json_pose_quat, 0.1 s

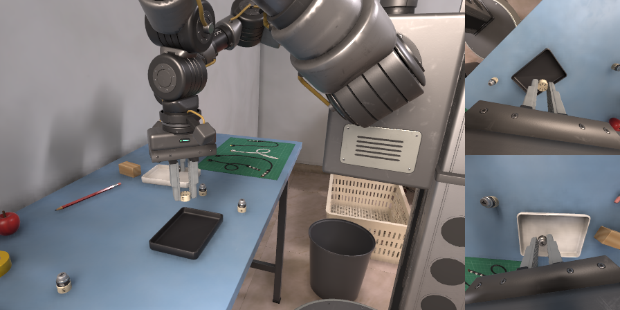R 533 69 41, 0 0 -100, 91 42 0, 18. L 355 298 107, 0 0 -100, 71 71 0, 19. Base. Camera 58 728 370, 40 -85 -35, -91 -42 0
{"right": {"position": [0.533, 0.069, 0.041], "rotation": [0.001, 0.538, 0.843, -0.001], "gripper": 0.018}, "left": {"position": [0.355, 0.298, 0.107], "rotation": [0.002, 0.382, 0.924, -0.001], "gripper": 0.019}, "base": [0.000, 0.000, 0.000]}

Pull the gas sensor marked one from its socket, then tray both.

{"right": {"position": [0.532, 0.069, 0.039], "gripper": 0.000}, "left": {"gripper": 0.000}}
